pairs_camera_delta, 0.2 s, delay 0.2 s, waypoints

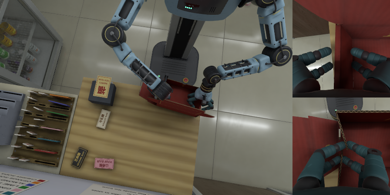R 85 -30 1054, 7 0 100, 96 28 -7, 0, tips 18 4 125, 19 17 128, -19 7 123, -19 -7 123. L 277 57 1055, -14 73 67, -96 -27 10, 34, tips 18 25 109, 19 -26 110, -19 -25 109, -19 30 114. Base. Camera 1919, 0 -22 -98

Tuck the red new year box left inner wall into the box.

R: position x=+1 y=+1 z=+6 rotation rx=+0.9 ry=+0.1 rz=+0.0 thumb thumb_x=+0 thumb_y=+17 thumb_z=-14 index index_x=+0 index_y=-16 index_z=-6 middle middle_x=+0 middle_y=-11 middle_z=-5 ring ring_x=+0 ring_y=+11 ring_z=-5 | L: position x=+5 y=+9 z=+0 rotation rx=-0.7 ry=+2.1 rz=+0.0 grip=-14 thumb thumb_x=+0 thumb_y=-8 thumb_z=+0 index index_x=+0 index_y=+7 index_z=-1 middle middle_x=+0 middle_y=+8 middle_z=+0 ring ring_x=+0 ring_y=+0 ring_z=+1 | base forward=+0 left=-1 turn_left=+0.0
